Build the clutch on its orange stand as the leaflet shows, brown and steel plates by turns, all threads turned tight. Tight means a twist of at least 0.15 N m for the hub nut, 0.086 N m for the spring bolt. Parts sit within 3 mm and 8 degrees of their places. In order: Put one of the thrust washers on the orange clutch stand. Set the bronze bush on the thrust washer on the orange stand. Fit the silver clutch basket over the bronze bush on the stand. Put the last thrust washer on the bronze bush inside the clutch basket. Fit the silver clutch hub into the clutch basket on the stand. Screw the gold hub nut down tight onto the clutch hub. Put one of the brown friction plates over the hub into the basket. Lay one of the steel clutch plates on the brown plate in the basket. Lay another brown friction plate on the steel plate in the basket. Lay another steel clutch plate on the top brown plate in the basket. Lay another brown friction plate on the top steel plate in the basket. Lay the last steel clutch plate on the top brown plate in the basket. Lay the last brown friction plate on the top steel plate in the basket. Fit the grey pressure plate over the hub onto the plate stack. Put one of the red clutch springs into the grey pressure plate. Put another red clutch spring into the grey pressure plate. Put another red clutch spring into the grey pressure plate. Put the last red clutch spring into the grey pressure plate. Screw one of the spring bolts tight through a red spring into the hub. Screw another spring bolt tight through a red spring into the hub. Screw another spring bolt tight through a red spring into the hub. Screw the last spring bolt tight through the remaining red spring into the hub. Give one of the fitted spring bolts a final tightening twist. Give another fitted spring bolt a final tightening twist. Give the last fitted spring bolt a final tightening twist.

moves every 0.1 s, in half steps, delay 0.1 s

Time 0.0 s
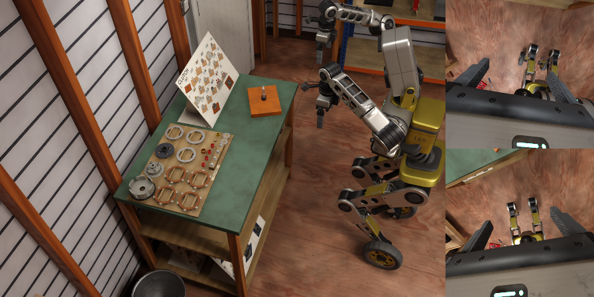C548 R579790631500600501547500588110e640769648 L568799546500600500546500589110e609771494

hold
R500496500 L500496500
R500486500e500486500 L500486500e500486500
R500472500e501468502 L500472500e500470500
R500460500e500460500 L500460500e500460500
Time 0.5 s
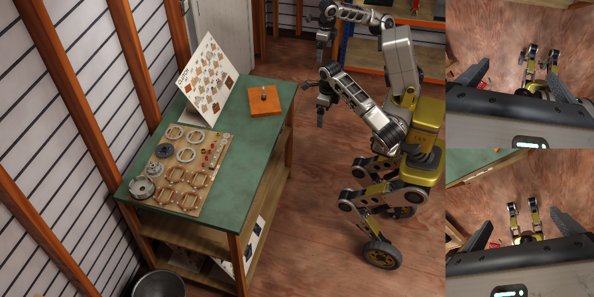C548 R579786631500600501547500588110e640766647 L568795546500600500546500589110e609768494

R500450500e498458489 L500450500e499458503
R499452498e499458487 L500450500e500458504
R500458500e500458493 L500458500e501460502
R500460500e502460499 L500462500e500460500
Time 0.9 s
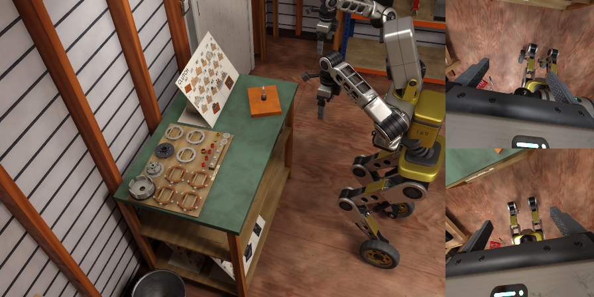C548 R579776631500600501547500588110e640757645 L568785546500600500546500589110e609758494

R500460500e499460503 L500462500e500460500
R500458500e501458497 L500458500e500460500
R500460500e501460502 L500460500e500460500
R500462500e500460504 L500462500e500460500
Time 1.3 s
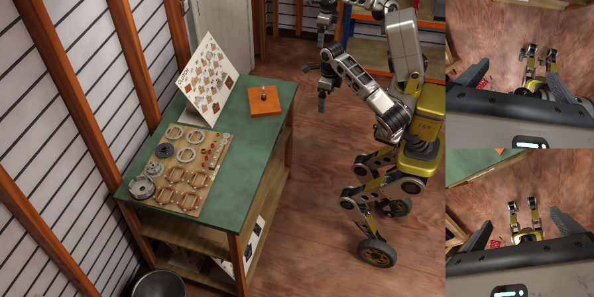C548 R579767631500600501547500588110e640748645 L568776546500600500546500589110e609749494

R499462503e501460502 L500462500e500460500
R500460500e499460503 L500460500e499460498
R500464500e500462512 L500466500e500460496
R500476500e504466514 L500476500e500466496
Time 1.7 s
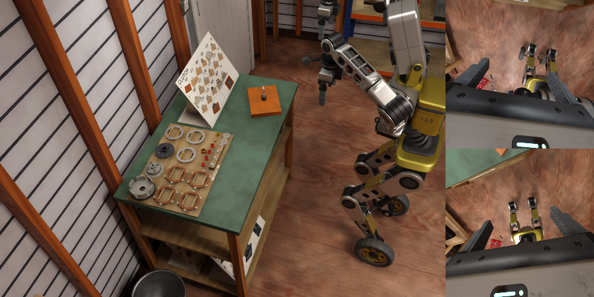C548 R579758631500600501547500588110e639739647 L568767546500600500546500589110e609740494

Re502482508
L500498500
hold
R500498500
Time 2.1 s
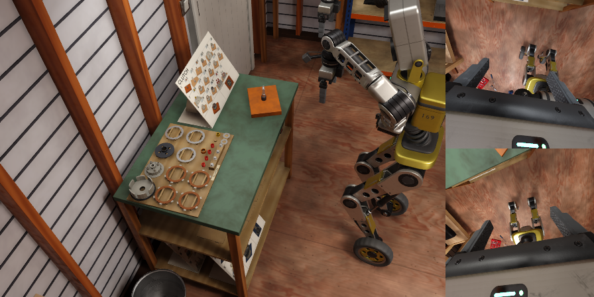C548 R579757631500600501547500588110e640737648 L568766546500600500546500589110e609738494

hold
hold
B500500504
B500500512
B500500521
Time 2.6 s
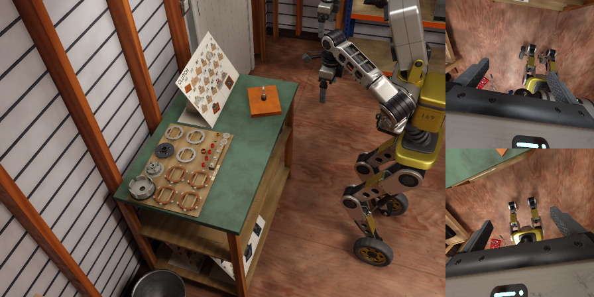C548 R578757630500600501545500589110e639737647 L568766545500600500545500589110e611738493

B500500530
B500500539
R499500498 L501500497 B500500547
B500500553
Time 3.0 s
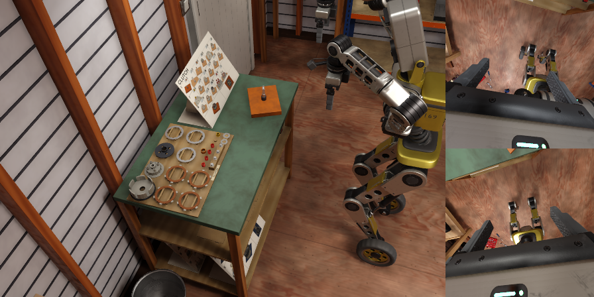C548 R572757619500600501535500594110e631737644 L573766534500600500534500594110e621738487

B500500560
B500500566
B500500571
B500500574
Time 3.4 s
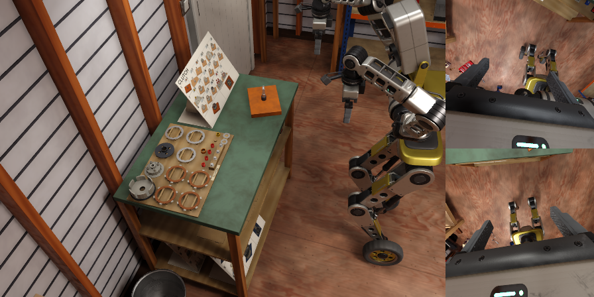C548 R566757600500600501515500599110e618737636 L583766516500600500515500599110e640738480

B500500577
B500500579
B500500580
B500500579
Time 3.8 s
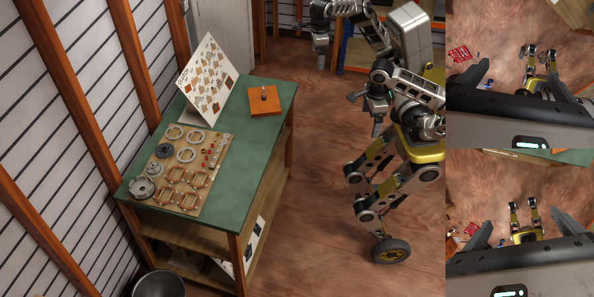C548 R563757576500600501491499600110e605737623 L600766499500600500491500600110e664738477

B500500578
B500500576
B500500572
B500500568
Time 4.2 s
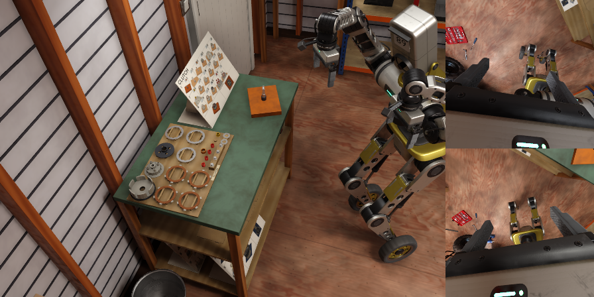C548 R566757552499600500468499595110e596737608 L620766486500600500468500595110e687738480

B500500563
B500500556
B500500549
B500500542
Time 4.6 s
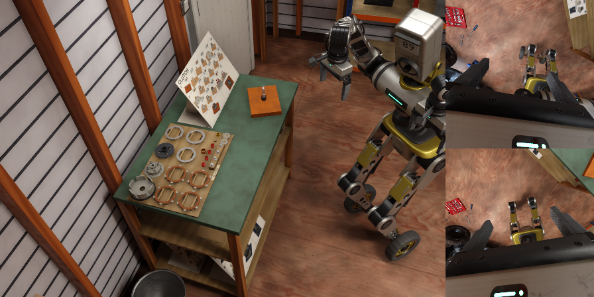C548 R572757535499600500452499588110e592737595 L637766480500600500451500587110e704738486

B500500534
B500500525
L498500501 B500500516
R499500503 B500500507
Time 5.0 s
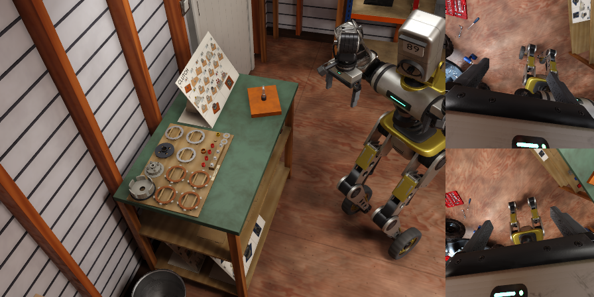C548 R576757528499600500445499583110e591737589 L645766478500600500444500583110e711738489

hold
L498498501
hold
L500500500
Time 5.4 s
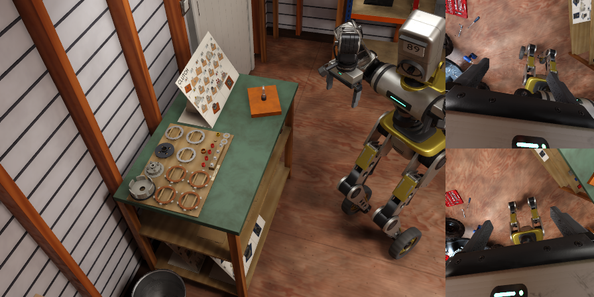C548 R576757528499600500444500583110e590737590 L645766478500600500444500583110e711738490

hold
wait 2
B504500500
B511500499
B521500499
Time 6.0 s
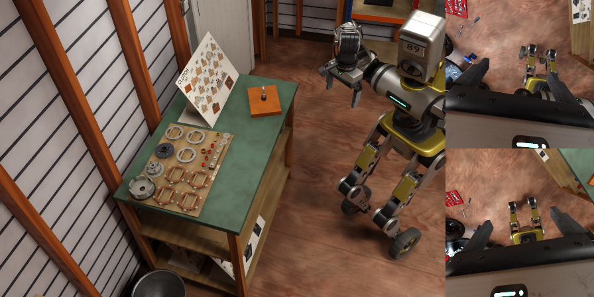C548 R575757527499600500445500583110e589737589 L644766477500600500444500583110e709738488

B530500499
B538500498
B546500497
B553500497
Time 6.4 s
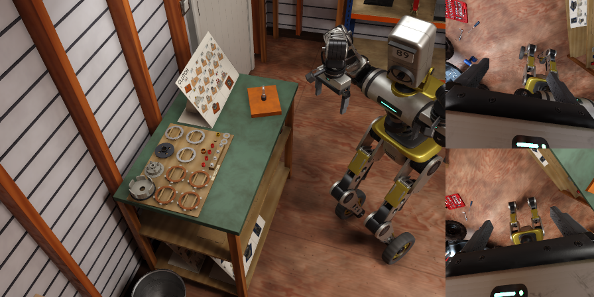C548 R561757519499600500445500584110e575737580 L630766468500600500445500583110e695738479

B558500497
B562500497
B565500497
B567500497
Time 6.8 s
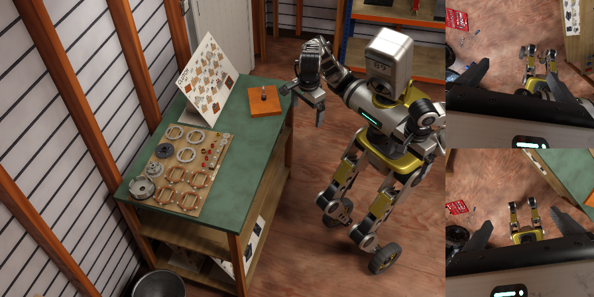C548 R537757504499600500446500584110e553737566 L606766453500600500446500584110e672738464

B567499497
B566499497
B564500497
B561500497
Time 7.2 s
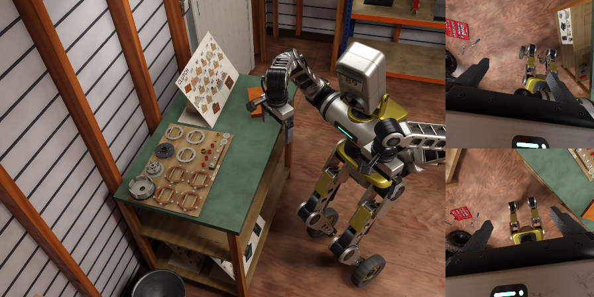C548 R512757489499600500447500585110e528737551 L580766437500600500446500584110e646738447

B557500497
B551500497
B544500498
B536500498
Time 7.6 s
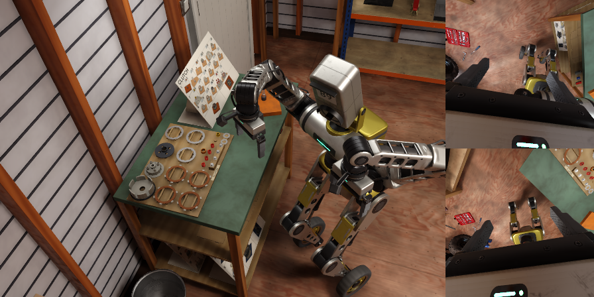C548 R492757477499600500447500585110e508737539 L559766425500600500447500585110e626738435

B528500498
B519500499
B510500500
B503500498
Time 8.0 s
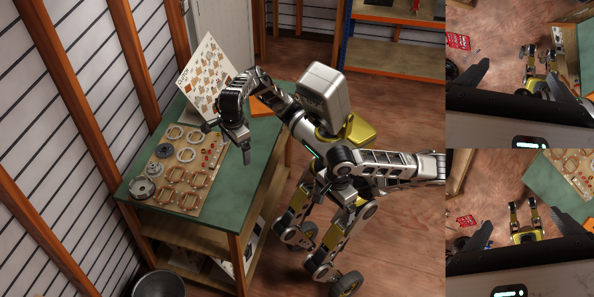C548 R484757473500600500448500585110e501737534 L551766420500600500447500585110e618738429

B500500490
B499500479
B500500468
R498500501 L498500501 B501500458
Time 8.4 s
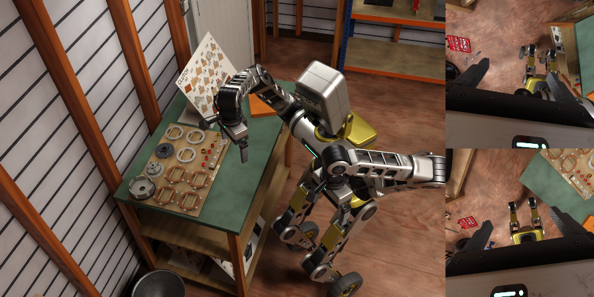C548 R482757479499600500453499588110e502737539 L546766422500600500452500588110e612738427

L498500501 B501500449
R499500503 B500500441
L498500501 B500500435
B500500430
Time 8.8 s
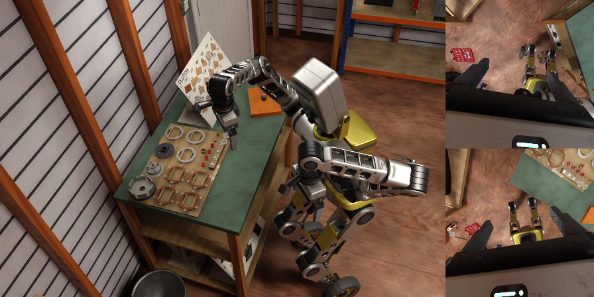C548 R476757496499600500469500595110e506737551 L529766429500600500469500595110e595738422

B500500426
B500500423
B500500423
B500500424
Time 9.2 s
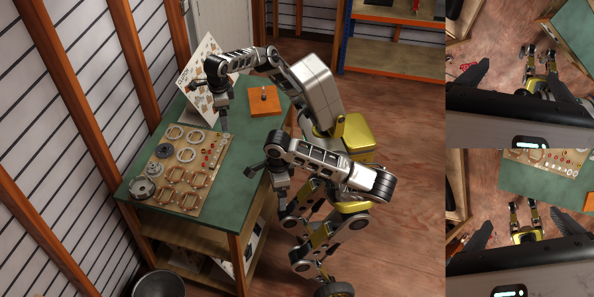C548 R473757519499600500492500600110e516737566 L509766441500600500492500600110e572738419

R500500500 B500500427
B500500431
B500500436
B500500443
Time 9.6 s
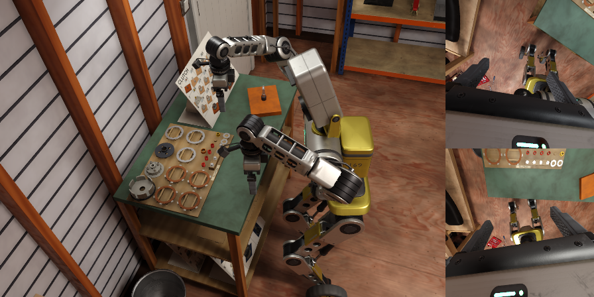C548 R475757541500600500514500599110e527737577 L494766457500600500513500599110e551738422

B500500452
B500500461
R499500498 B500500471
B500500481
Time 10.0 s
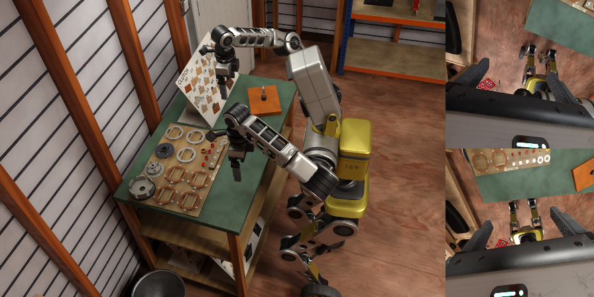C548 R479757553500600500526500597110e535737583 L487766468500600500526500597110e539738426

L501500497
R501500497
hold
hold
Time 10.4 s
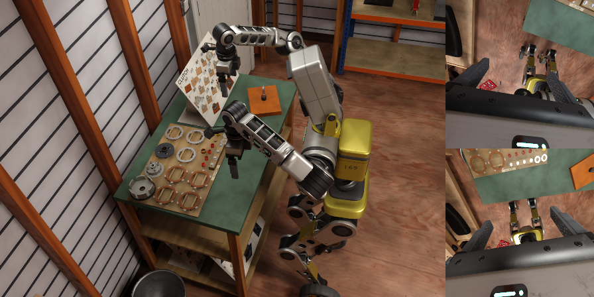C548 R479757554500600501527500596110e536737583 L486766468500600500527500596110e538738426

hold
R497526511500512500460
R491554521500524500460
R489576532500534500460e504510558
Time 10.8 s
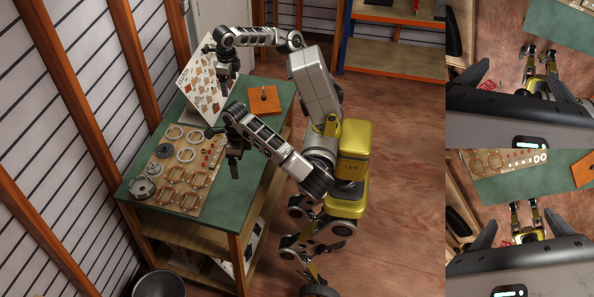C548 R479763556500600501536499593070e537737588 L486766468500600500527500596110e538738426

R486586536500538500471
R486590536500540500500
R487594538500542500500e494524554
R485594539500542500500e491530552
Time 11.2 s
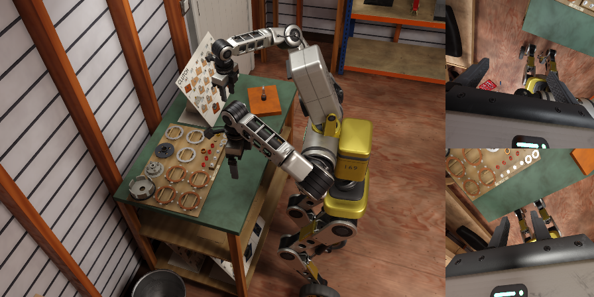C548 R476783564500600501562499578041e536741600 L486766468500600500527500596110e538738426

R485594539500542500500e485534550
R486594536500542500500
R486594536500542500500e486536540
R485594539500542500500e485542539
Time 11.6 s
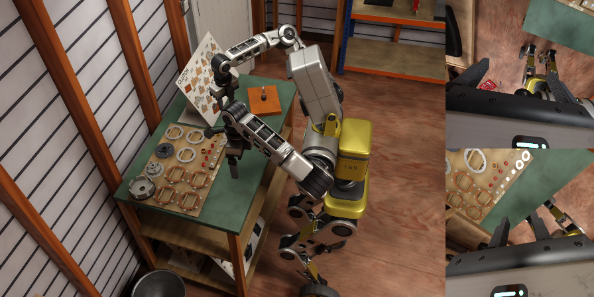C548 R472804572500600501584500554041e533749610 L486766469500600500527500596110e538738426

R485592539500542500500e488536530
R485592539500544500500e487540529
R485594539500542500500e483546531
R485596539500542500500e483546526
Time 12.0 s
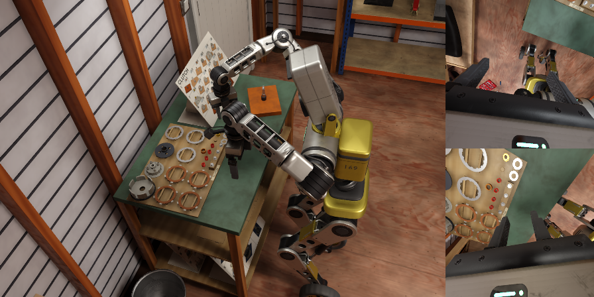C548 R469825581500600500597499524041e529758617 L486766469500600500527500596110e538738426

R487592538500542500500e483552526
R488592535500540500500e484554523
R489590532501540502500e485558522
R492582526501536502500e486550515
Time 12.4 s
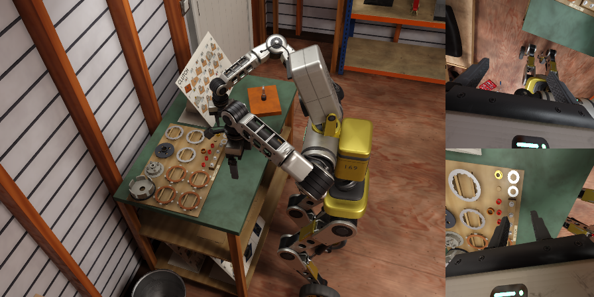C548 R466846588500600500600500493041e526770622 L486766469500600500527500596110e538738426

R494572517500532500500e488536507
R494562510500526500500e487536505
R496552505501520502500e491540508
R499540503
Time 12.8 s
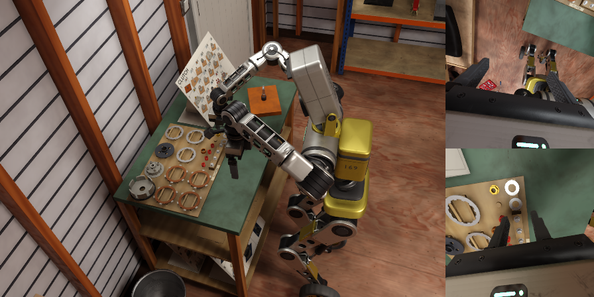C548 R465860591500600500596500472041e523779624 L486766469500600500527500596110e538738426

R501526502500502500500
R500512500
R500504500
hold
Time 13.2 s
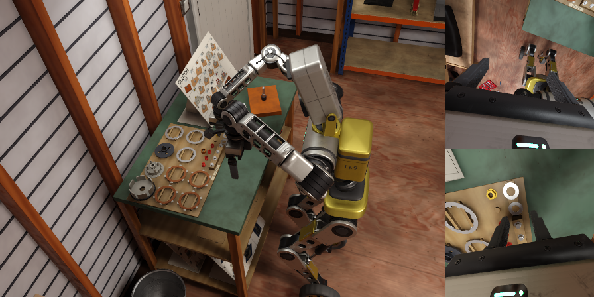C548 R465864591500600500596500472041e522781624 L486766469500600500527500596110e538738426

hold
R495520503500502500500
R490540506500506500500
R491546505
R493540504501504502500
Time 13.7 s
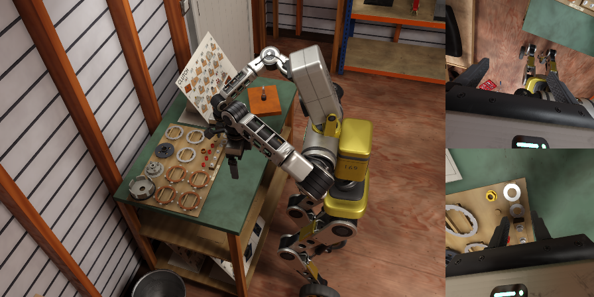C548 R463869592500600500595500469041e521785623 L486766469500600500527500596110e538738426

R497530502
R498522501
R500512500
hold
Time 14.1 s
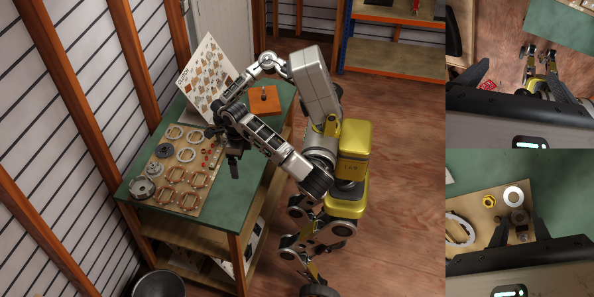C548 R463876592500600500595500468041e520788623 L486766469500600500527500596110e538738426

hold
R500500500500500500460
R500500500
hold
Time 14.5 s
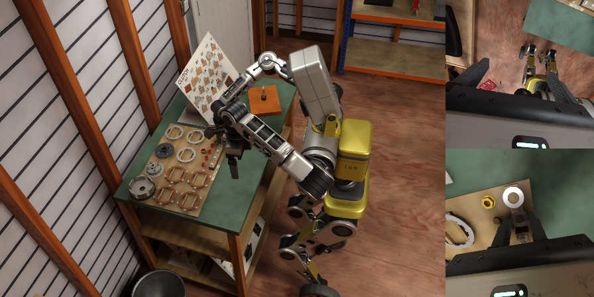C548 R463876592500600500595501468033e520788623 L486766469500600500527500596110e538738426

hold
R500496500
R500484500
R501468502
R509450511e519468512
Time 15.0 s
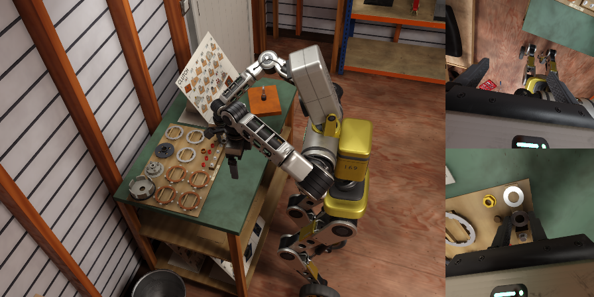C548 R463872592499600500595501468033e520787623 L486766469500600500527500596110e538738426

R521440525499498498500e532462523
R537442548499496498500e551466540
R552454565499496498500e570484557
R560464576500496500500e580502562
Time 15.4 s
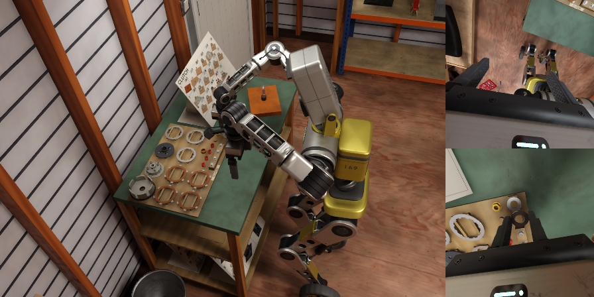C548 R470860602500600500595500470033e531780632 L486766469500600500527500596110e538738426

R562470579500496500500
R562472579500496500500
R564474578499496498500
R564474578501496497500e586520536
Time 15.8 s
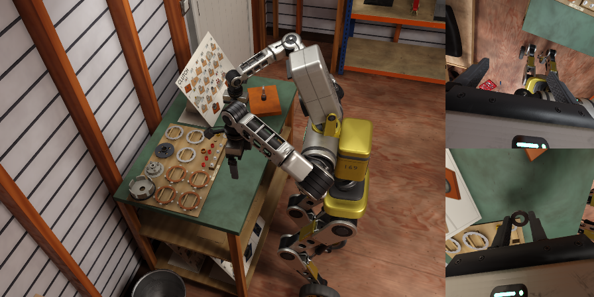C548 R484853620499600499596501473033e551781644 L486766469500600500527500596110e538738426

R562472579502496499500
R562472579
R562472579499496498500
R561474578499496498500
